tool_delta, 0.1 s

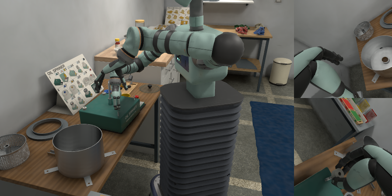R -157 606 1154, 0 100 1, -3 1 -100, 14, tips 13 25 104, 20 52 105, 5 51 105. L -129 358 825, 0 100 0, 99 0 14, 81, tips 13 10 103, 18 -89 104, 3 -90 105. Base. Camera 1501, 0 43 90, 100 1 0

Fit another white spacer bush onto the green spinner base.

R500502503499500500486t501510497i499494498m501495498 L501500499500500500500 B500500500
